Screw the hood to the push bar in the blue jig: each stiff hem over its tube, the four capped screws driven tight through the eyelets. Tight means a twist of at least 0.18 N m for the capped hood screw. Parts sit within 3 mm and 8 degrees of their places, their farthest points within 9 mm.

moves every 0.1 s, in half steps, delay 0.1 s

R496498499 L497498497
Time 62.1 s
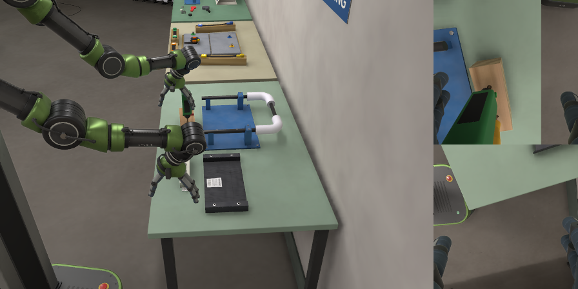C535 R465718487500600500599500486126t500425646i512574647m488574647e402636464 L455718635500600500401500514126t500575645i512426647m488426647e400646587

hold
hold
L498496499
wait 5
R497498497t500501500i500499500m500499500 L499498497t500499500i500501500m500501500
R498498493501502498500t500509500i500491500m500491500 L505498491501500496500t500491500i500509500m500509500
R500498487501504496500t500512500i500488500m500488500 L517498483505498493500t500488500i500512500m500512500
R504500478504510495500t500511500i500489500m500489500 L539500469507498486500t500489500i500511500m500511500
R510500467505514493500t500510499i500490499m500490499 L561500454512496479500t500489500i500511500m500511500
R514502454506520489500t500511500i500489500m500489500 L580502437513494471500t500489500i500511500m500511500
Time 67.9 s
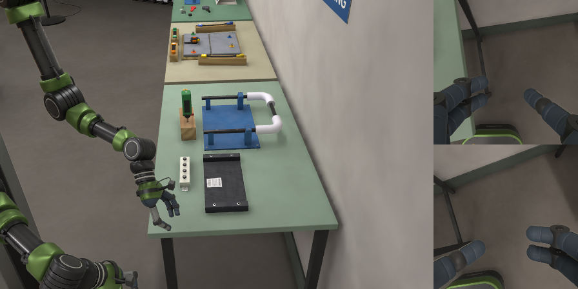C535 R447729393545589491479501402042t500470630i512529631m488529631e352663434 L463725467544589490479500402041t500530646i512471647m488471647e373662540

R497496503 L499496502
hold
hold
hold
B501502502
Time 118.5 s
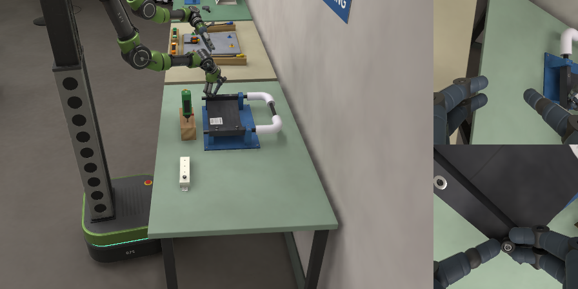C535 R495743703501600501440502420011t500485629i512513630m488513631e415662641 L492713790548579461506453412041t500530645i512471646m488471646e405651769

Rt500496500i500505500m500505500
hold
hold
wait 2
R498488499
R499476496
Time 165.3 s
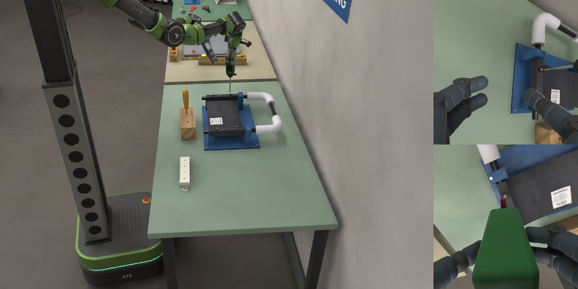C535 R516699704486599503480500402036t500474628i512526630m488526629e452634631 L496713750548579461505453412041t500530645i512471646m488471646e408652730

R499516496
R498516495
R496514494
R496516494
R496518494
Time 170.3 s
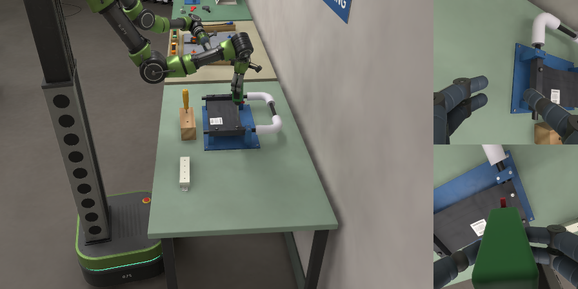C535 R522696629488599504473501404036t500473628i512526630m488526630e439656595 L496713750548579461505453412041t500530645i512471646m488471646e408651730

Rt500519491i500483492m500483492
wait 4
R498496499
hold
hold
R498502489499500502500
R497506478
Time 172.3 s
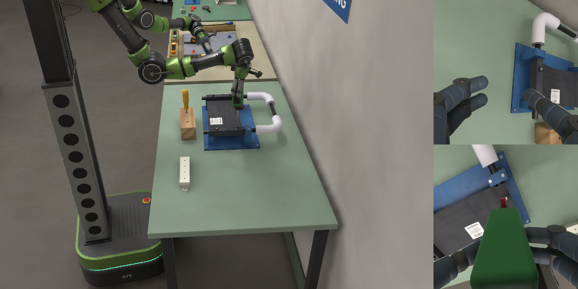C535 R522700624487599504473501404036t500473628i512526629m488526629e439656593 L495713750548578461505453412041t500530645i512471646m488471646e408651730

Rt500521489i500484495m500485495
R494518498
hold
hold
R492518497
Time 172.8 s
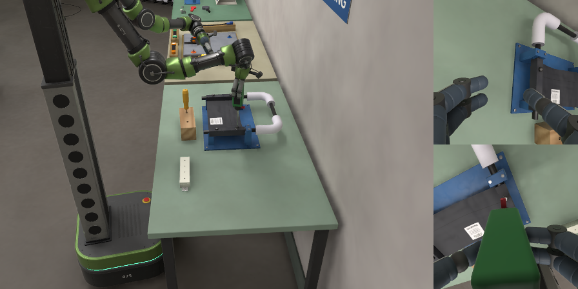C535 R522700624487599504473500404036t500474627i512526629m488526629e440655593 L495713750548579461505453412041t500530645i512471646m488471646e408651730

hold
hold
hold
hold
R494518498
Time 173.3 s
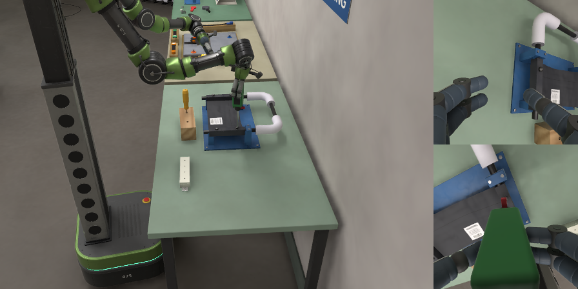C535 R522701624487599504473500404036t500474627i512526629m488526629e439656593 L495713750548579461505453412041t500530645i512471646m488471646e408651730

hold
Rt500519491i500483494m500483495
hold
hold
hold
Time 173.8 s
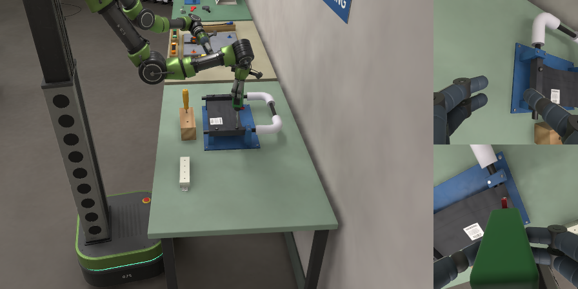C535 R522701624487599504473500404036t500474627i512526629m488526629e439655593 L495713750548579461505453412041t500530645i512471646m488471646e408651730

R494516498
hold
R494518498
hold
hold
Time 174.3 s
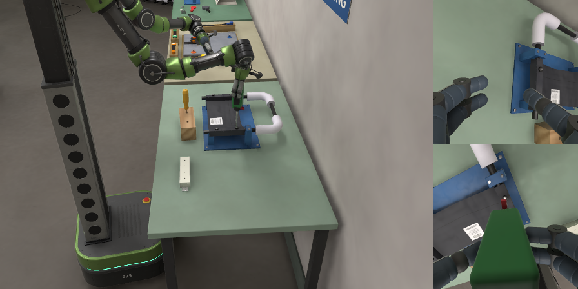C535 R522701624487599504473500404036t500474627i512526629m488526629e440655593 L495713750548578461505453412041t500530645i512471646m488471646e408651730

hold
hold
hold
hold
hold
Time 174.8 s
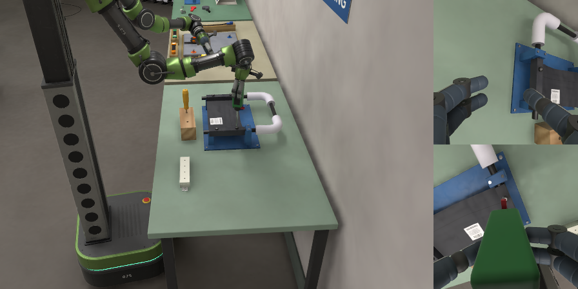C535 R522701624487599504473500404036t500474627i512526629m488526629e440655593 L495713750548578461505453412041t500530645i512471646m488471646e408651730

hold
hold
hold
hold
hold
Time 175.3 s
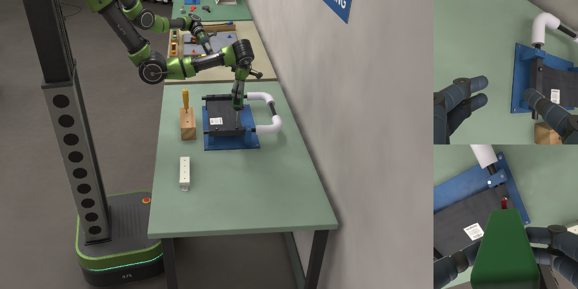C535 R522701624487599504473500404036t500474627i512526629m488526629e440655593 L495713750548578461505453412041t500530645i512471646m488471646e408651730

hold
hold
hold
hold
R492512497500498500500
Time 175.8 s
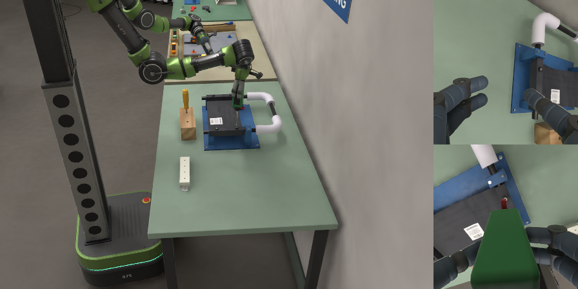C535 R522701624487599504473500404036t500474627i512526629m488526629e440655593 L495713750548578461505453412041t500530645i512471646m488471646e408651730

R494508498500494500500
R494500500500490500500
R494490500499488502500
R494484500499490502500
R496480499
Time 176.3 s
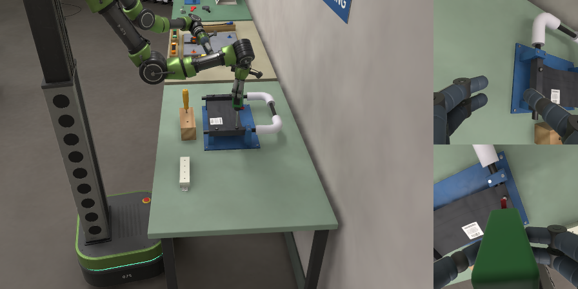C535 R522701624486599503477500403036t500474628i512526630m488526629e440655593 L496713750548579461505453412041t500530645i512471646m488471646e408651730

R496482499t500520489m500484493
hold
hold
hold
hold
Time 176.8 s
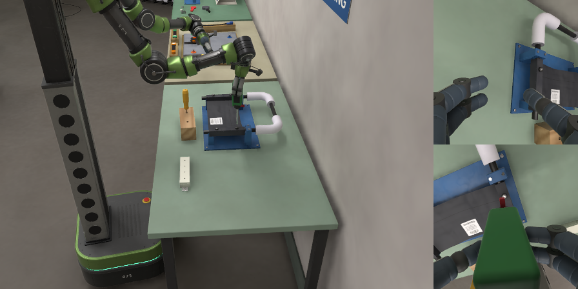C535 R521698624486599502480500402036t500474628i512526630m488526630e440655593 L495713750548579461505453412041t500530645i512471646m488471646e408652730

hold
hold
hold
R497500497
R497506497498500499500
R497512497
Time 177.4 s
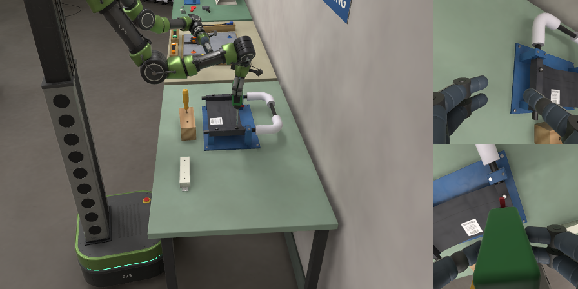C535 R521699624486599502480500402036t500474628i512526630m488526630e440655593 L496713750548579461505453412041t500530645i512471646m488471646e408651730

R496514499
R498516499
R498514499
R499512497
R497512497
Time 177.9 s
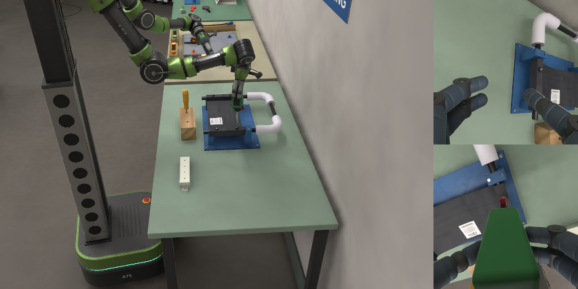C535 R521701624486599502480499402036t500474628i512526630m488526630e440655593 L496713750548579461505453412041t500530645i512471646m488471646e408651730

hold
hold
hold
hold
R497512497499502502500
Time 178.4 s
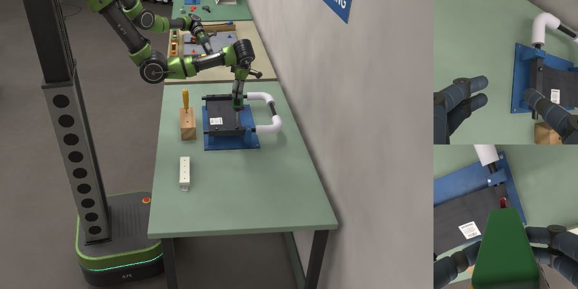C535 R522702624487599501481499402036t500474627i512526629m488527629e440655593 L495713750548579461505453412041t500530645i512471646m488471646e408651730

hold
hold
Rt500519491i500484494
hold
hold
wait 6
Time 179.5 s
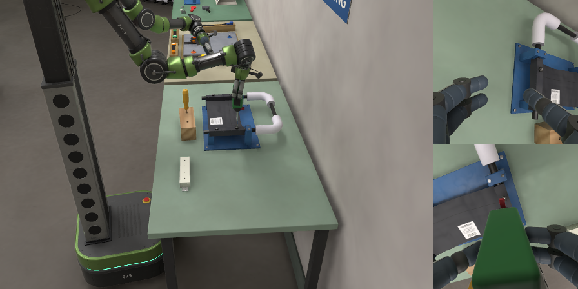C535 R522702624486599501481498402036t500474627i512526629m488527629e441655594 L495713750548579461505453412041t500530645i512471646m488471646e408651730

hold
R495506496499500502500
R494498498499496502500
R494482498500492500500
R492466497500492500500
R480450501500494500500
R461444507500496500500
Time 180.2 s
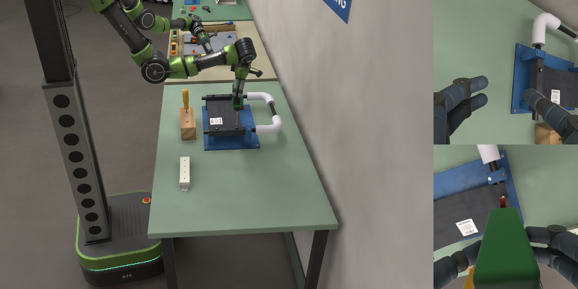C535 R521698624486599500487498401036t500474628i512526630m488526630e441655594 L496713750548579461505453412041t500530645i512471646m488471646e408652730

R425464520500494500500
R396484529500490500500
R376500537500488500500
R368506538500488500500
R366506537502488501500
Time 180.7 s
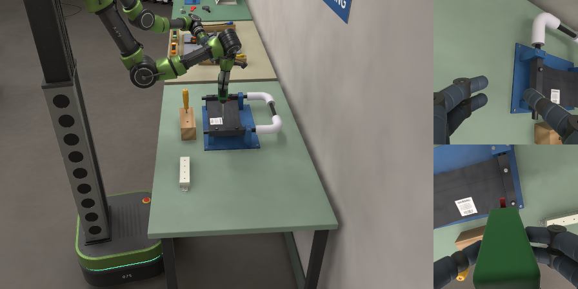C535 R503694630487599499492498400036t500474628i512526630m488526630e430660594 L495713750548579461505453412041t500530645i512471646m488471646e408651730

R366506537502488501500
R366506537502488501500
R368508538500488500500
R382514532500488500500
R401520526500490500500m500483492
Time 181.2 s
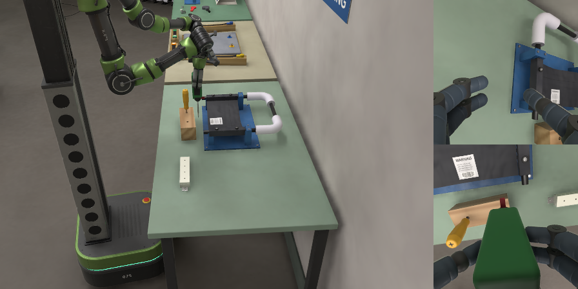C535 R473696639488599498502498400036t500474628i512526630m488526630e404665590 L495713750548579461505453412041t500530645i512471646m488471646e408651730

R435526515
R466528507
R487520500
R496510499501500503500
hold
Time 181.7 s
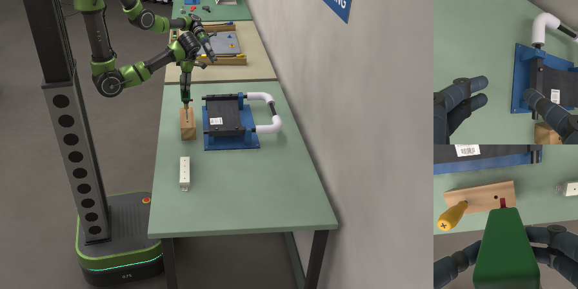C535 R465701642487599498505498400036t500474628i512526630m488526630e397666587 L496713750548579461505453412041t500530645i512471646m488471646e408651730

hold
hold
hold
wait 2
R498504506
R499510515501500498500
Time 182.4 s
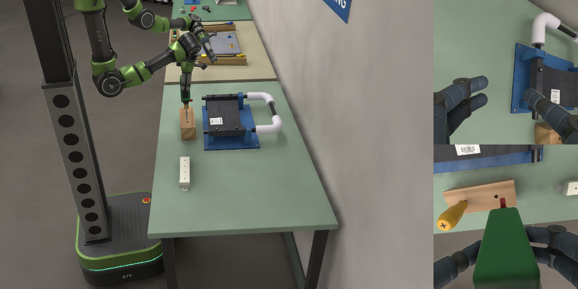C535 R465702642486599498505498400036t500474628i512526630m488526630e398666587 L495713750548579461505453412041t500530645i512471646m488471646e408651730

R498518523
R498524525
R496528518
R497530509
R497540501
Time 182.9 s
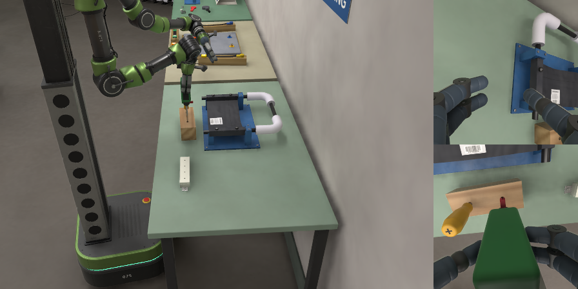C535 R465707646487599498505498400036t500474628i512526630m488526630e398666588 L496713750548579461505453412041t500530645i512471646m488471646e408651730

R498548499
R499556497
R499558497
R499550497
R499538497
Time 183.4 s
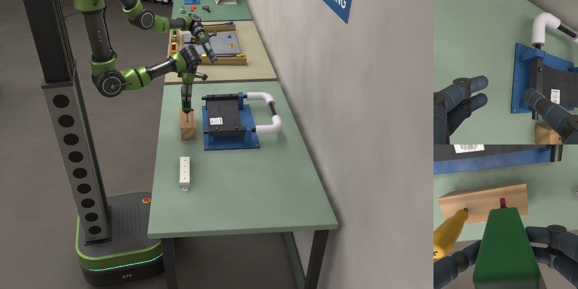C535 R465719646487599498505498400036t500474628i512526630m488526630e397666587 L495713750548579461505453412041t500530645i512471646m488471646e408651730

R499524497
R496514499
hold
hold
R499498497
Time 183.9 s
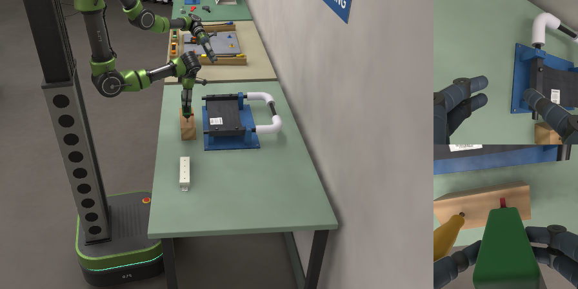C535 R464723646487599498505499400036t500474628i512526630m488526630e397666587 L495713750548579461505453412041t500530645i512471646m488471646e408651730

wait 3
Rt500515494i500487495m500487494
Rt500505499i500495499m500495499
Rt500499500i500501500m500501500
R499500497t500498500i500502500m500502500
Rt500497500i500503500m500503500
Rt500497501i500504500m500504501
Rt500493505i500507504m500507504
Rm500505504
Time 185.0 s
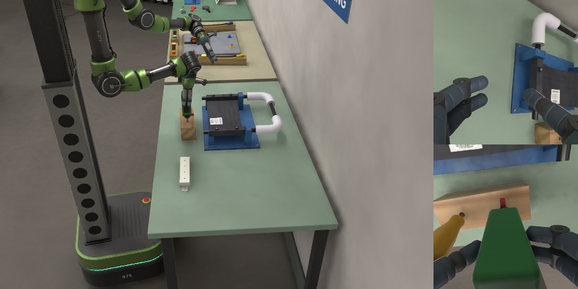C535 R465723646487599498505499400043t500470629i512529631m488530630e397666587 L495713750548579461505453412041t500530645i512471646m488471646e408651730

Ri500504503
Rt500499501i500501501
R498498499
R498490499
R499478497
R499460497
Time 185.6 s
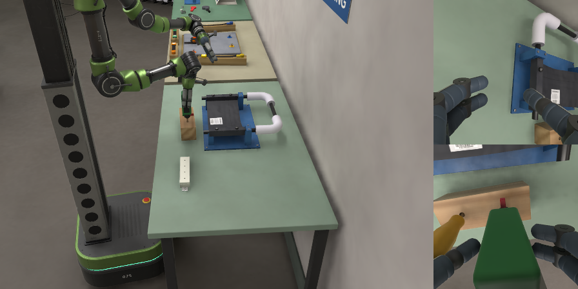C535 R465722647487599498505499400054t500464633i512535634m488535634e397666587 L495713750548579461505453412041t500530645i512471646m488471646e408651730

R499442497
R499428497
R498422499
R497424508
R495428520
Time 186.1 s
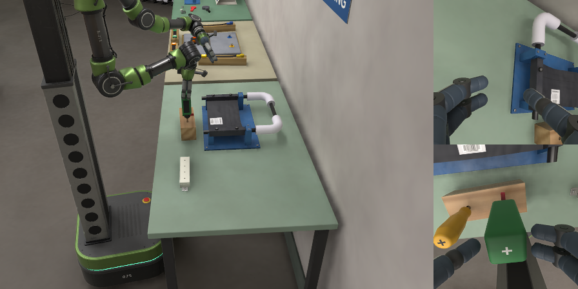C535 R465709647488599498505499400054t500464633i512535634m488535634e398666588 L495713750548579461505453412041t500530645i512471646m488471646e408651730

R496444541
R494460557
R493474568
R493480568
R493486555
